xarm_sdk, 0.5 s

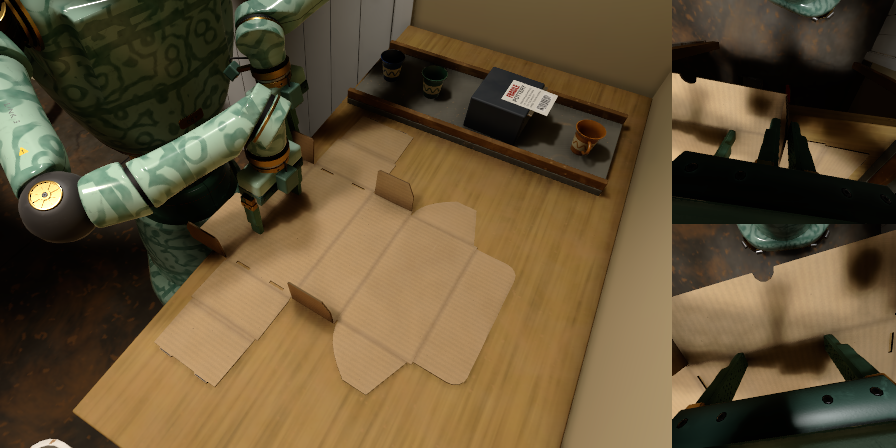R 456 -40 15, 1 0 -100, -13 99 0, 99. L 369 84 48, 21 2 -98, -11 99 0, 11. Base. Camera 882 -354 669, -40 44 -81, 74 67 0
right.set_servo_cartesian([455.8, -40.2, 14.9, -179.9, 0.4, -172.6])
right.set_gripper_position(766)
left.set_servo_cartesian([369.3, 83.5, 48.3, -180.0, 12.2, -173.6])
left.set_gripper_position(89)
base.move(0.0, 0.0, 0.0)

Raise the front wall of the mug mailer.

right.set_servo_cartesian([456.0, -40.1, 6.5, -179.5, 0.2, -172.6])
right.set_gripper_position(772)
left.set_servo_cartesian([372.0, 84.4, 49.2, -179.9, 11.6, -173.9])
left.set_gripper_position(30)
base.move(0.1, 0.1, 0.0)
